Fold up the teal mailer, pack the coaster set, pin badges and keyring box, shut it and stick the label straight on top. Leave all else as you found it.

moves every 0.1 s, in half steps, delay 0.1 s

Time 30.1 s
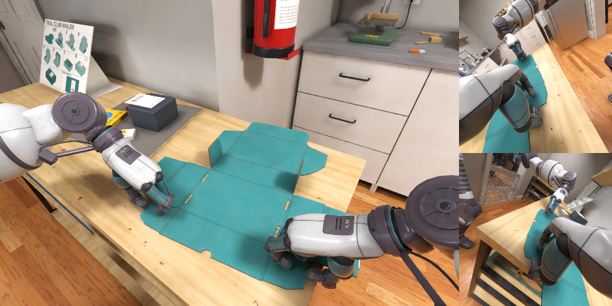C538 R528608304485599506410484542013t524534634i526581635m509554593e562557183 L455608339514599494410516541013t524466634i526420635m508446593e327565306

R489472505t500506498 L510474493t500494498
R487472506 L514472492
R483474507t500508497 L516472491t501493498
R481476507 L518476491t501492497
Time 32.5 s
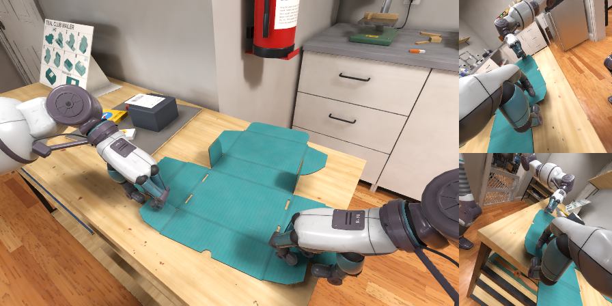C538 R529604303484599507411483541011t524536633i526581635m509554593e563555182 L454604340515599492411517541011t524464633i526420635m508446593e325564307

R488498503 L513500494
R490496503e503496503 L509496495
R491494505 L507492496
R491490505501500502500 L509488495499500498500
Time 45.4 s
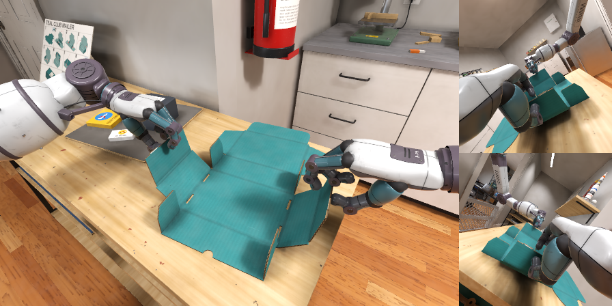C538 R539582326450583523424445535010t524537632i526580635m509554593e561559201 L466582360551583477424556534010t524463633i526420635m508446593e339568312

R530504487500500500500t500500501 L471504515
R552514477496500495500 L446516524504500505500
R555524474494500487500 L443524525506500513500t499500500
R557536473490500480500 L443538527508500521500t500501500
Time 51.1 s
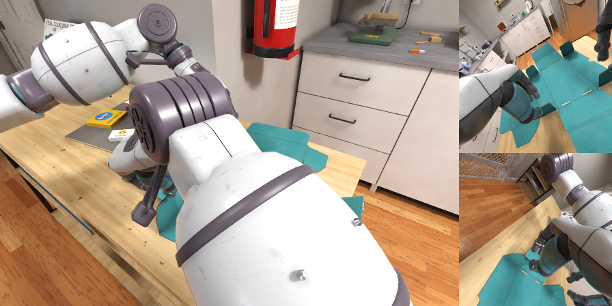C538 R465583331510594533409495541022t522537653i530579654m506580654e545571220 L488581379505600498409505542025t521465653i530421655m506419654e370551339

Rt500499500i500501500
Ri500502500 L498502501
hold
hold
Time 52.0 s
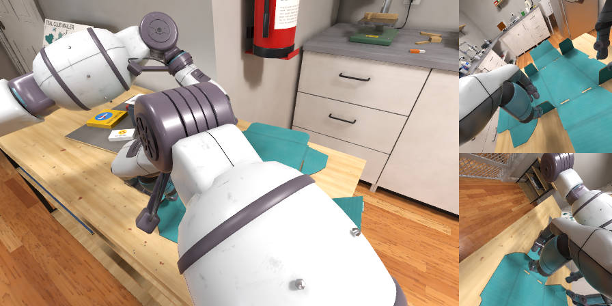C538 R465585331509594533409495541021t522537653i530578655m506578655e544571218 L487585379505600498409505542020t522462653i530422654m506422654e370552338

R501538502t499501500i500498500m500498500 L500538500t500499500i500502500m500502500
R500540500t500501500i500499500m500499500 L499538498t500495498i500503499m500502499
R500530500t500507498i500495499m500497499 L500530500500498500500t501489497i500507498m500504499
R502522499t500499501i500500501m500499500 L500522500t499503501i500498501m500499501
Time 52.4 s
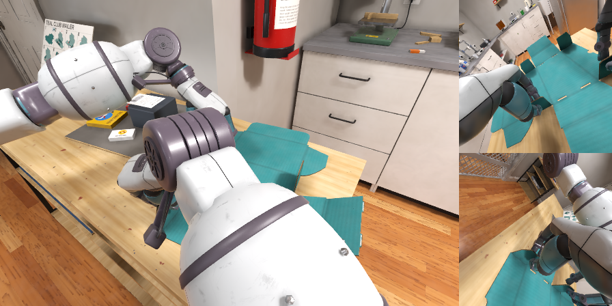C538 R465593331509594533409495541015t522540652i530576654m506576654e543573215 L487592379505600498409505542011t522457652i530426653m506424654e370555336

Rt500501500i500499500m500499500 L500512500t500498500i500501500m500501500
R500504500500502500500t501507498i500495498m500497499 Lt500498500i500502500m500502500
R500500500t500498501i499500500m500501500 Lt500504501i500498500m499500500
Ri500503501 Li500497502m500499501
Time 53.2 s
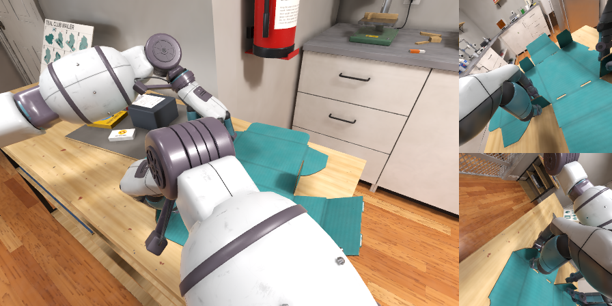C538 R465595332510594533409495542013t521542653i530575655m506574654e542574214 L487595379505600498409505541012t521458653i530426655m506426655e370556335

Rt500505500i500494500m500495500 Lt500494500i500505500m500505500
Rt500504500i500495500m500496500 Lt500495500i500507500m500505500
Rt500504500i500494500m500495500 Lt500495500m500505500
Rm500495500 Lt500496498i500504498m500501499
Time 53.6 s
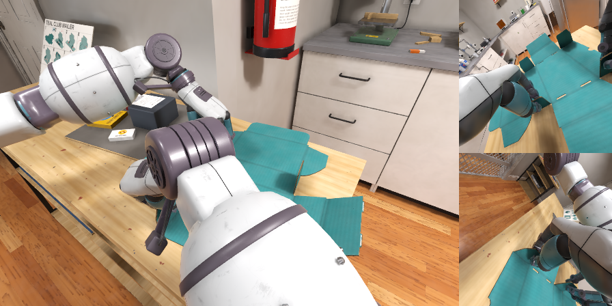C538 R465595332510594533409495542001t522547653i530568655m506569654e542574214 L487594379505600498409505541001t521453654i530432656m506432655e370556335

Rt501509497i500494498m500498499 L500502500t502485494i500509495m500504497
Rt502519493i500489495m501496497 Lt503475490i499514493m501506496
Rt503527488i499484492m501494495 Lt503474489i499516492m501508496
Rt503525489m501493496 Li499517493
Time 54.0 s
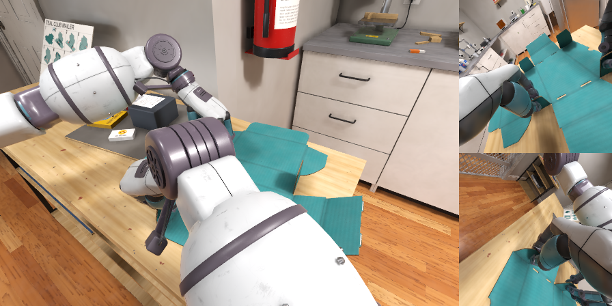C538 R465595332510594533409495542000t522549653i530567655m506568654e542574214 L488595379505600498409505541000t522451653i529433654m506432654e370556335

Rt503525489i499482492m500491496 Lm500509496
Rt503525490
Li500518492
hold
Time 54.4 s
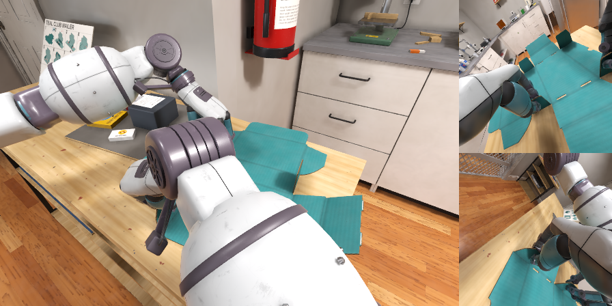C538 R465595332510594533409495542000t521550653i530566654m505568654e542574214 L488595379505600498409505541000t521450653i529433655m506432654e370556335

hold
R500502500
hold
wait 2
R501500502 L499500498
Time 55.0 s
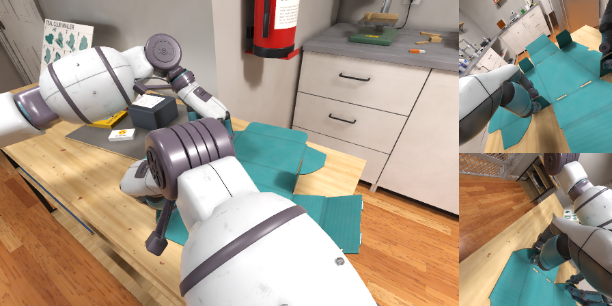C538 R465595332510594533409495542000t521550653i530566654m505568654e542574214 L488595379505600498409505541000t521450653i530433654m506433654e370556335

R502498506 L498498494
R505496509 L495496491502500499500
R508496512 L492496486504500499500
R509496518 L490496478506500498500
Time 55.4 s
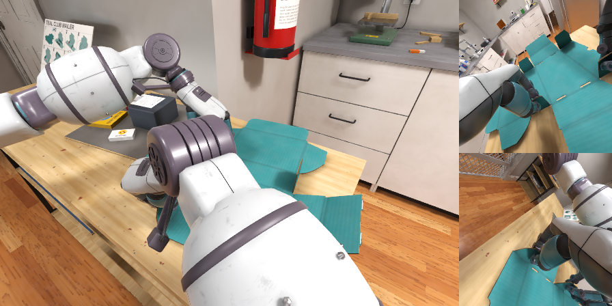C538 R466595332510594533409495542000t522550653i530566654m505568654e542574215 L487594378505600499409505541000t521451653i530433654m505433654e369556335

R511496524 L490496474506500498500
R512498528 L488498472506500498500
R515502529502500499500 L487500470503502497500
R515506529 L487504470503502497500
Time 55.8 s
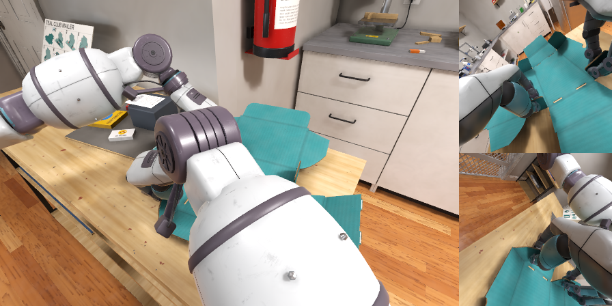C538 R467594336509594532409495542000t523550653i530566654m505568654e543573218 L485593374507600505409505541000t519451652i530434654m505433654e364557332

R515508529 L487508470504500499500
R514512527 L487512468506500498500t508475490
R514514527 L487516470506500498500
R514518527 L488518472504500499500
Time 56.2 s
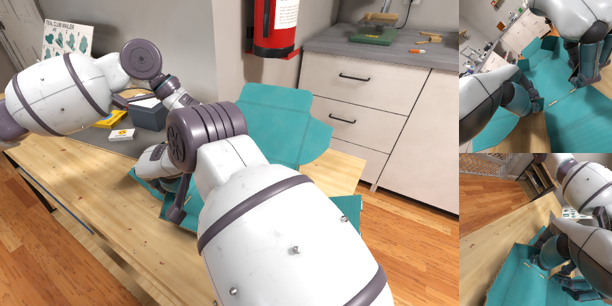C538 R469594341509594532409494541000t523550653i530566654m505568655e543572221 L483593369510599510409505541000t518451652i530434654m505433654e358559329

R513522525 L488522472504500499500
R513524523t501524490m501490495 L489524476503500497500
R510524520 L490526478503502497500
R509524516 L491526484504502499500
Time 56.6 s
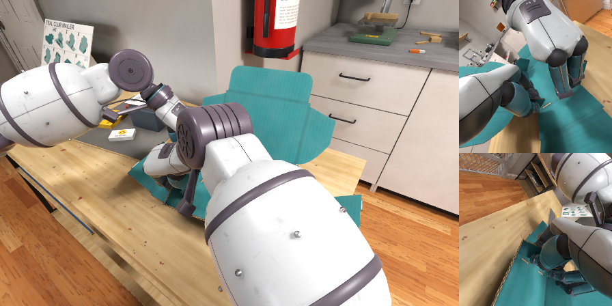C538 R471597345509594533409494542000t522550653i530566654m505568655e542571223 L481596365512598515409505541000t519451652i530434654m505433654e353561326

R508526514 L494528485504500499500
R508524512 L495528489
R505522509 L496528493t508475490m501508497
R504520507 L499524498
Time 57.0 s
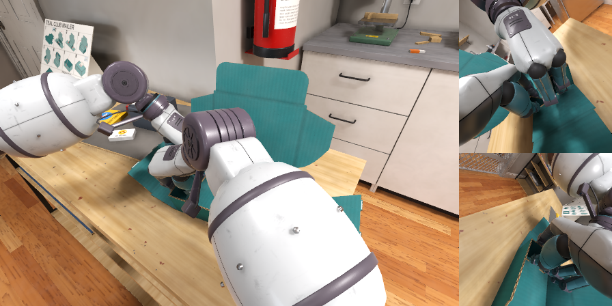C538 R472600347509594533409494542000t522550653i530567654m505568655e542572224 L480599362514597518409505541000t520451652i530434654m505433654e349563323

R504520505 L501522502
R504518505 L501522502
R504518505 L501522504
L501520504
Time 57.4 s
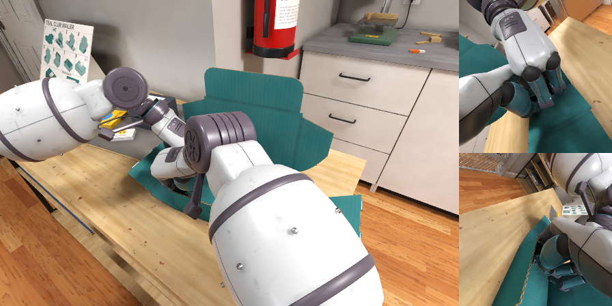C538 R472601348509594533409494542000t521550652i530566654m505568655e541572224 L479602361514598517409505541000t522451653i530434654m506433654e349564322

hold
Rm502489494
hold
hold
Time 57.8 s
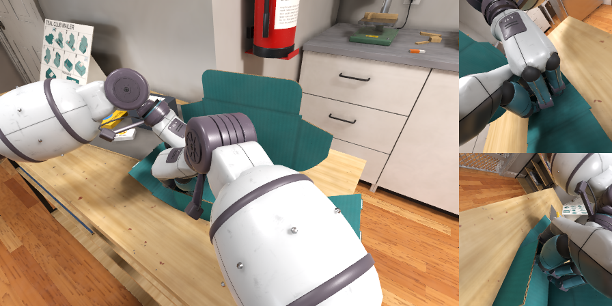C538 R473602348509594533409494542000t520550652i530566654m506568655e541572224 L480602361514598517409505541000t522451653i530434654m506433654e349564321

R500508500t502513495i499490496m500494497 L499516502
R500506500t500501500i500499500m499500500 L499518502
R500504500t500499500i500501500m499501500
R502500499 L499520502
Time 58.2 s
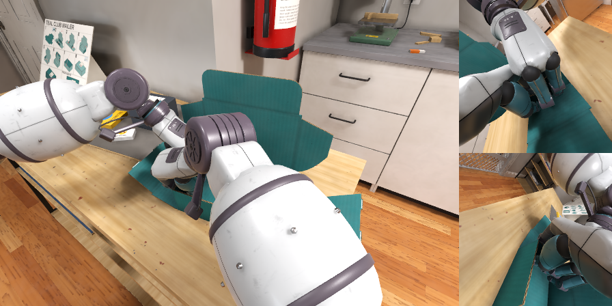C538 R473602348509594533409494542000t520548653i530567655m506569655e541572224 L480602361514598517409506541000t522451653i530434654m506433654e349564321

R502498501i500501500m500501500 L499520502501500502500
R501490502t500500499m500502500 Lt502475490i499516493m500508496
R497474497t501495500i500505500m500505500
R495456491t501491501i500509500m500508500
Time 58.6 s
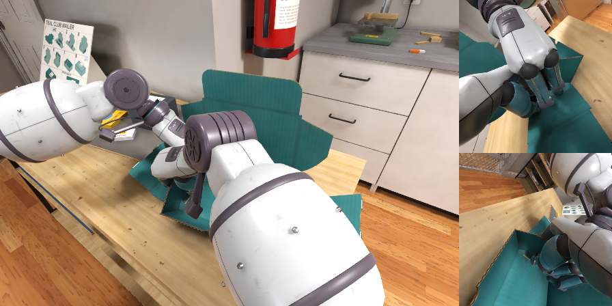C538 R473600347510594533409495542001t520548652i530569655m506570655e542572224 L480602361513597518409505541000t522451653i530434654m506433654e349564321

R496446487t501489501i500511500m500509500
R498444484
R506438477t500495500e514490498
R516434468
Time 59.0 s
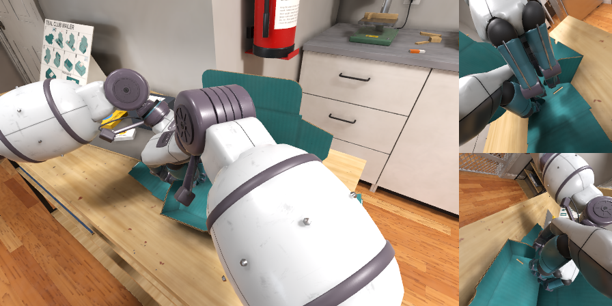C538 R472589344510594533409495542022t521537653i530580655m506580655e544570225 L480602361514597518409505541000t521451653i530434654m505433654e349564321

R532434458499500502500
R547440453498498507500
R572458453493496512500
R595478452491496519500
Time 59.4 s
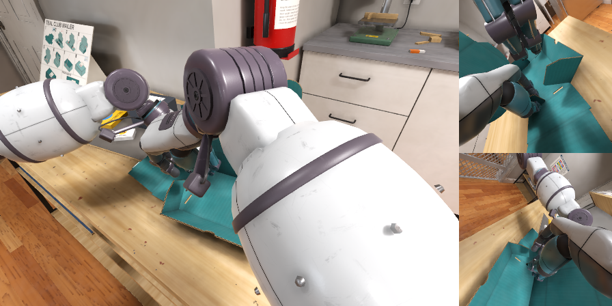C538 R479575335507594533409492541024t521536653i530580655m506580655e551565220 L480602361514597518409505541000t521451653i530434654m505433654e349564321

R614496453491496526500
R624506452489494528500e546464406
R628510453488494530500
R627510456488494530500
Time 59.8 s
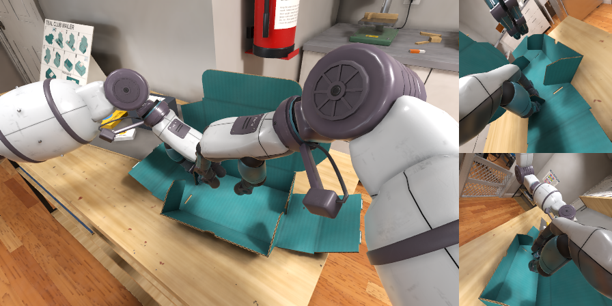C538 R498573325491596528410481539024t521536653i530580655m506580655e562557202 L480602361514597518409505541000t521451653i530434654m505433654e349564321

R629512455488494530500
R625512456489494528500
R604510462490496524500
R574508475492496517500
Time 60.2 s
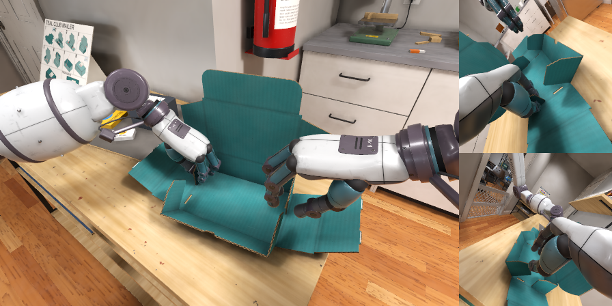C538 R526575313468593519415463536024t521536653i530580655m506580655e567552189 L480602361514597518409505541000t521451653i530434654m505433654e349564321

R538508489
R515506500
hold
R502502501498500501500
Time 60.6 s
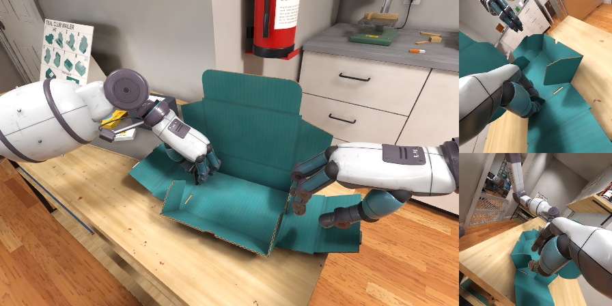C538 R532575311462591517416459536024t521536653i530580655m506580655e568550187 L480602361514597518409505541000t521451653i530434654m505433654e349564321

hold
hold
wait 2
R501504504
R502504506
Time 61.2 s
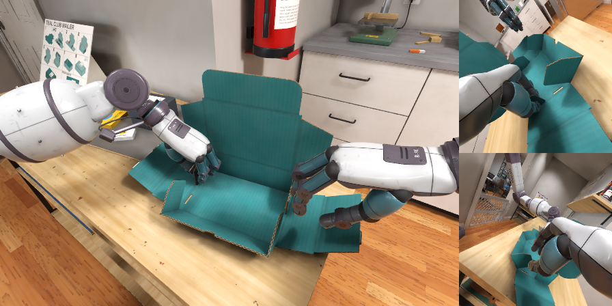C538 R532575310462591516416459536024t521536653i530580655m506580655e568550187 L480602361514597518409505541000t521451653i530434654m505433654e349564321

hold
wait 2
Rt505502500i500506501m500501500
Rt534515497i501532501m500515504
Rt557539482i504567489m499556504
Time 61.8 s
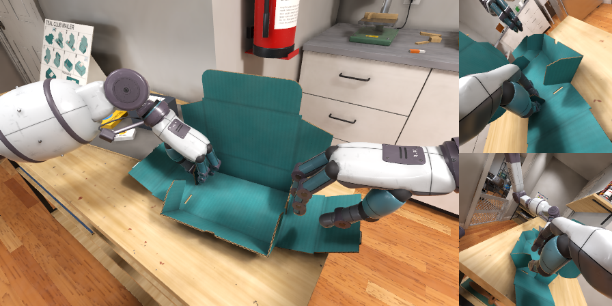C538 R533576311462591516416459536024t522536653i530581655m506580655e568551187 L480602361513597518409505541000t521451653i530434654m505433654e349564321

Rt557560463i506575475m500590485
Rt527569448i505556472m501585470
Rt495557454i503529479m502553468
Rt486534471i501512490
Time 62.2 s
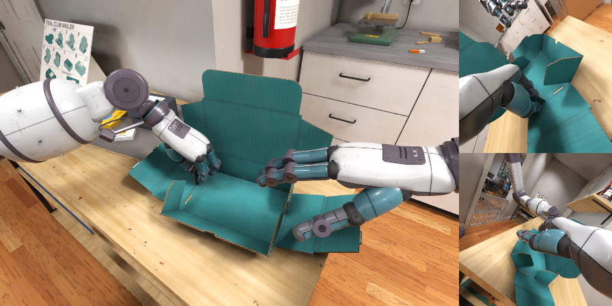C538 R532576311462591516416459536050t589593620i536660635m505667645e568551187 L480602361513597518409505541000t521451653i530434654m505433654e349564321

Rt489514488i501509491m500508492
Rt494506496i501506493
R502516501t496502499
R504540499501500502500t497501501
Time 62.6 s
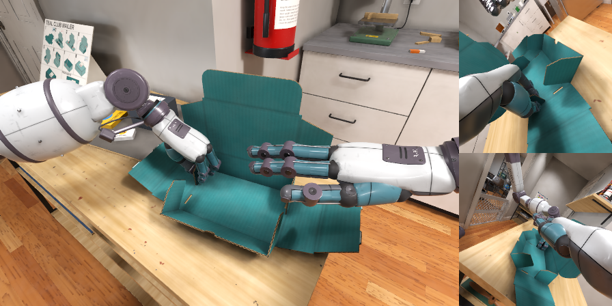C538 R533576311462591516416459536035t575627591i537676622m506690626e568551187 L480602361513597518409505541000t521451653i530434654m505433654e349564321

R507574494
R510604491501500504500
R512612490502502506500
R509600495
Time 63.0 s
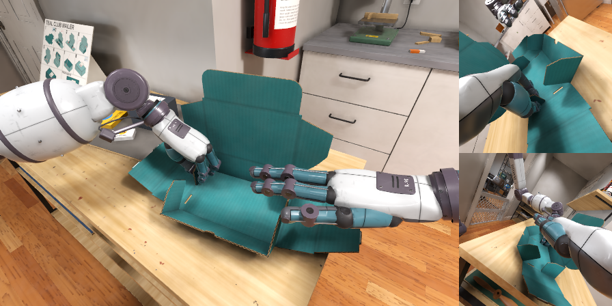C538 R534589309460590517417457536035t572628592i538677620m506690626e564555186 L480602361514597518409505541000t521451653i530434654m505433654e349564321

R508576500502500501500
R505550505
R504534507e498504509
R505524511
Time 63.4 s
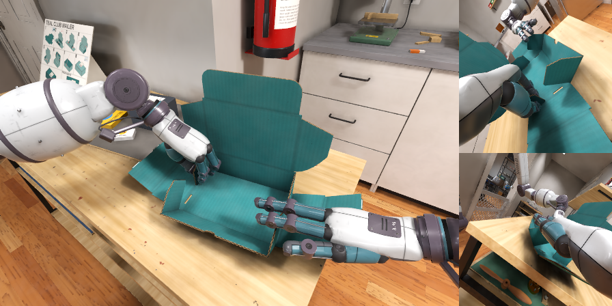C538 R535606309458589519419454535035t572628592i538677620m506690626e559561186 L480602361513597518409505541000t521451653i530434654m505433654e349564321

R506518515
R507510523
R506508527
R506508529
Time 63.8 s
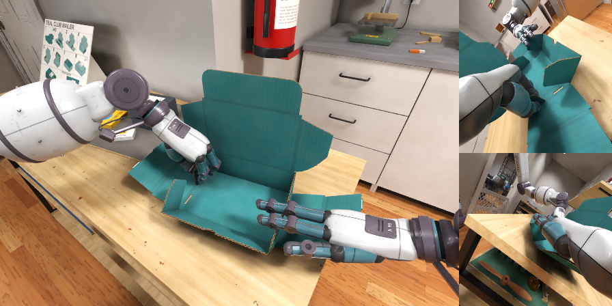C538 R536609311458589519419454535036t572628592i538679617m506690625e559561189 L480602361513597518409505541000t521451653i530434654m505433654e349564321

R509510531i499498503
R509512531496500499500
R506514529i498496505
R506516527495498497500i498495506
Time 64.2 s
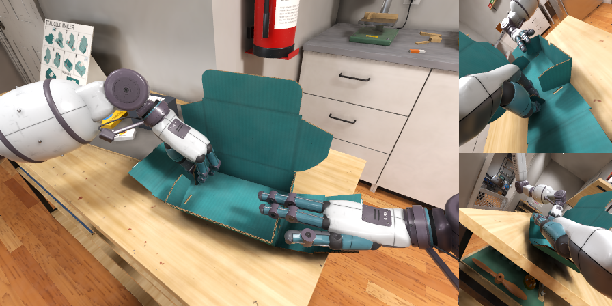C538 R537610317457588518419453535037t572628592i538680615m506690626e558562196 L480602361513597518409505541000t521451653i530434654m505433654e349564321

R506518527495498497500i499495507
R506522527493498498500i500494507
R505524526
R504524522495498497500i501493508
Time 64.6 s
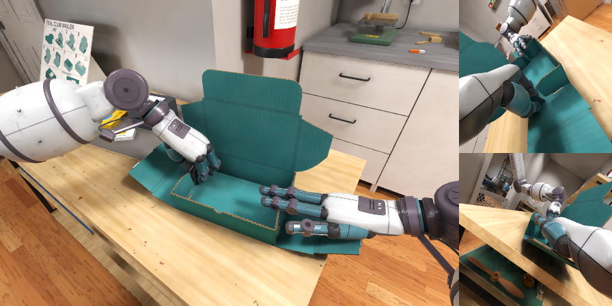C538 R538612322456588515419453535036t572628592i536680616m506690626e557563204 L480602361513597518409505541000t521451653i530434654m505433654e349564321

R503524518495498497500
R504520513
R503520510i502494507
R499520504
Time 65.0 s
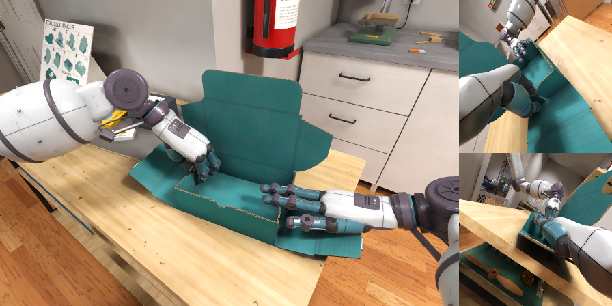C538 R539614326454588512419453536036t572628592i536679618m506690626e556563210 L480602361513597518409505541000t521451653i530434654m505433654e349564321

R501520502i502493508
Rm499499501
R500518500i502492509
R500518500496500495500m498499500
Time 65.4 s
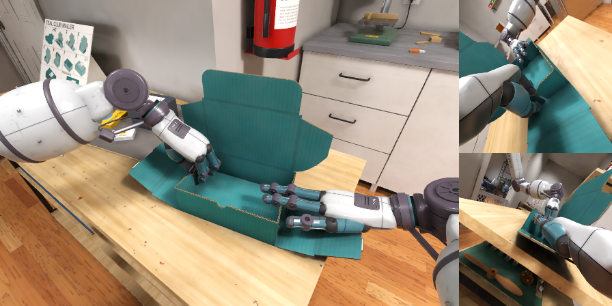C538 R539615326454588513419452535036t572628592i537679617m508691624e555563211 L480602361514597518409505541000t521451653i530434654m505433654e349564321

Ri503491510m498499501
R500518500m497499501
R500518500i503490510
R500520500i502490511m498498502
Rm498498502
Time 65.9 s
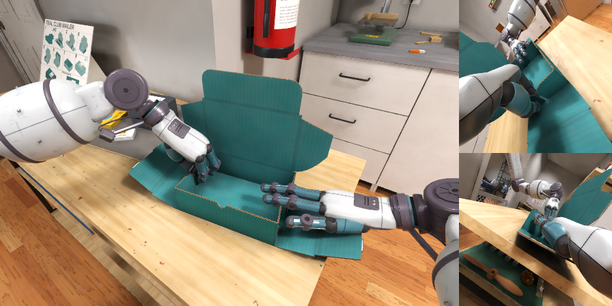C538 R539615326453588513420452536036t572628592i537679618m507690625e555564211 L480602361514597518409505541000t521451653i530434654m505433654e349564321

Ri503490511
Rm498498502
Rm497498503
Ri502489512 Lt501487496i499508497m501504498
Ri502488512 Lt500501500i500501500m500501500
Rm497498502 L501518504i500499500m500499500
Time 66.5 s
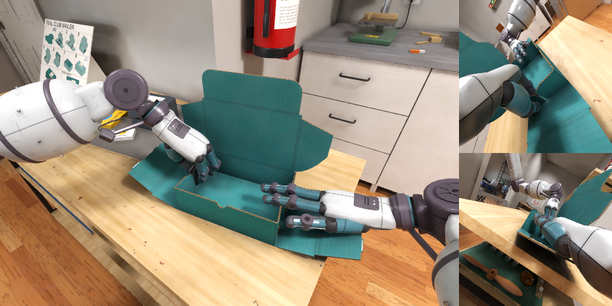C538 R539615327453587513420452536035t572628592i537678618m507690625e555564211 L479602361514597518409505541000t521451653i530433654m506432654e349564321

Ri503489511 L501514504
Rm497498502 L501508504t501501500i500499500m500499500
L501506504i500499500m500499500
L501490504t501506500i500495500m500495500
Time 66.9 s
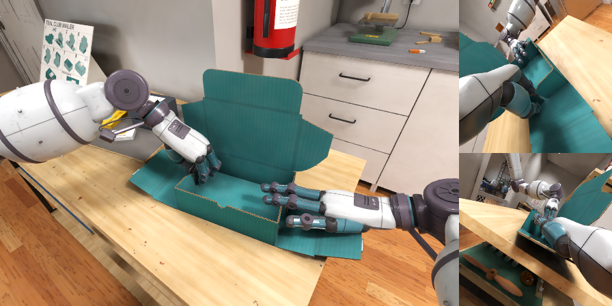C538 R539615327453587513420452536034t572628592i538676620m506689626e555564211 L479603361513598517409505541000t521452653i530432654m505431654e349564321

L501464502t501507501i500493500m500494500
L499442502499500498500
L493436504498500499500t500502500i500498500m500499500
Ri501491510m498498503 L472446510491500496500
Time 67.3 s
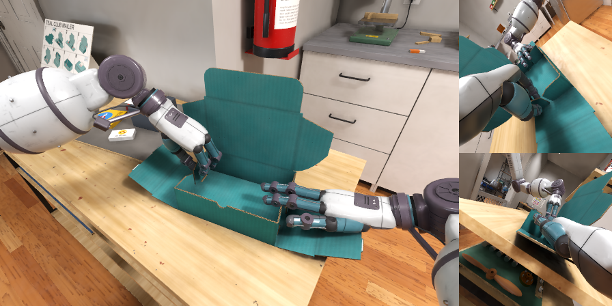C538 R539615327453587513420452536034t572628592i538676620m506690625e555564211 L479594362514597518409506541013t522459653i530425654m505425655e348562323

L439456519483502490500
Ri501490511 L406468529473502485500
Ri501490511 L381476534468502482500
Ri501491510m499496505 L374488538465502479500
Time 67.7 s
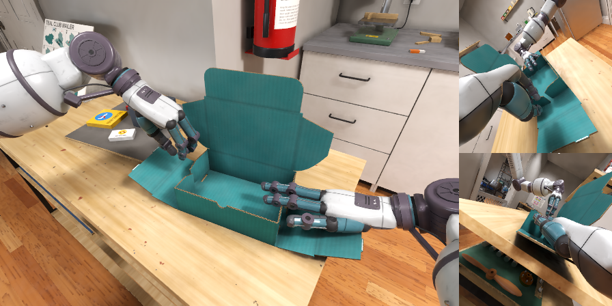C538 R539615327453587513420451536035t572628592i538677620m506691624e555564211 L465584365521598504410518540013t522459653i530426654m505426654e339558324

L380502538468504476500
L394522536473504472500
Ri501492509 L412540535479502471500
L437558528484500473500
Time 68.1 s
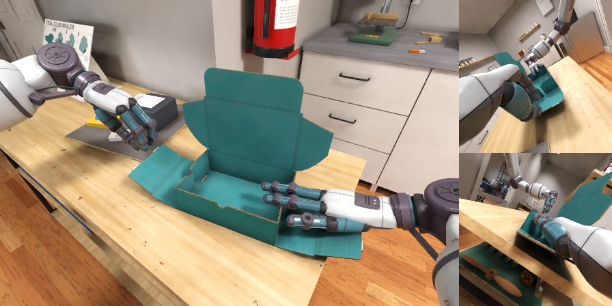C538 R539615327453587514420451536035t572628592i538677620m506691625e555564211 L441585371539591485417542536013t522459653i530426654m505426654e324556316

Ri501491510 L466568518488500480500
Ri502489511 L488566508493500490500
L501554502496500495500
L504536501
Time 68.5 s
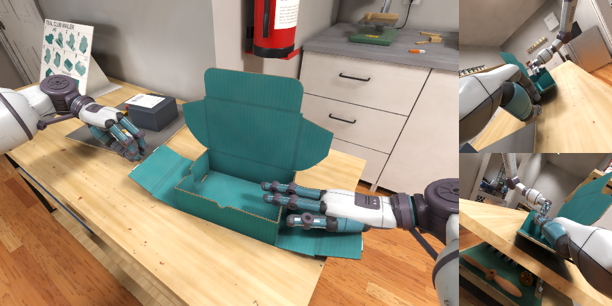C538 R539615327453587514420451536035t572628592i537677620m506691625e555564211 L435597374551583478423555533013t522459653i530426654m505426654e325562310

Ri502492508 L504518499
Ri502493507
L502504501
Ri503494507
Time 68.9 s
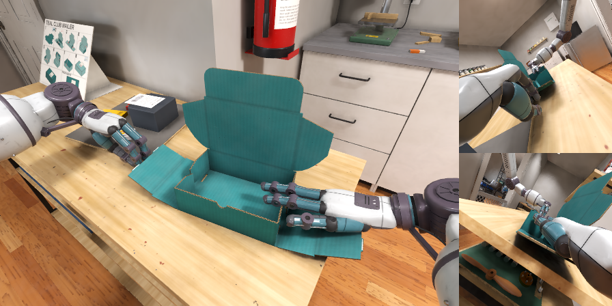C538 R539615327453587514420451536034t572628592i537676621m506691625e555564211 L435600374551583478424556533013t522459653i530426654m505426654e326563309

Ri503494506m498496504
L501504502
Rm498495505 L501512502
L503520503
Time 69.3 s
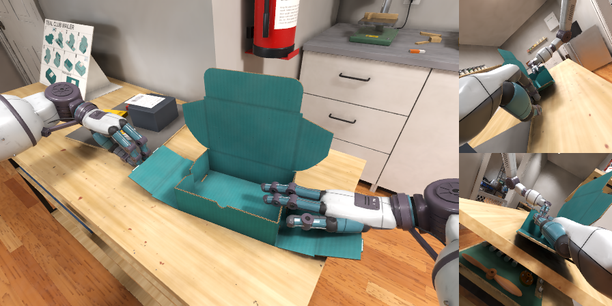C538 R539615327453587513420452536034t572628592i537677620m507690625e555564211 L435600374551583478424556533013t522459653i530426654m505426654e326563309

L512516499498502499500
Ri503493508m498496504 L519506495497502497500
L526494490496500495500e508506500
Ri503493508m498496504 L532484487498500492500m500497501e508506498
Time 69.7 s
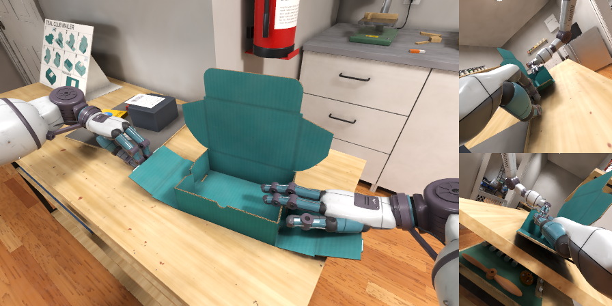C538 R539615327453587513420452536034t572628592i537677619m507688627e555564211 L437602374553582477425557532010t522458653i530426654m505429653e328565309

Rm498496505 L539472485499500496500m500495502
L543466484501500502500m501495502
Rm498496505 L540460487501500502500
Rm499497504 L532464489499500498500
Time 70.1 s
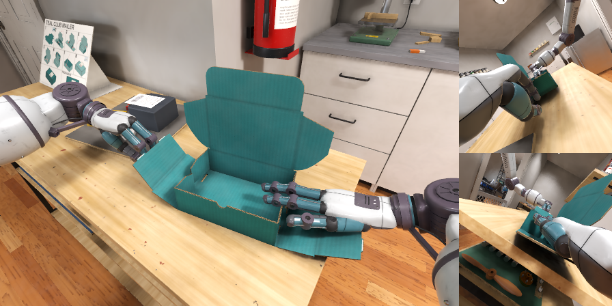C538 R539615327453587513420451536034t572628592i538677620m506688627e555564211 L445595370554581477426559532013t522458653i530426654m506425655e330565309

Rm498498503 L521478492
Rm498498502
Ri502493507
Rm497497503 Lm499500500
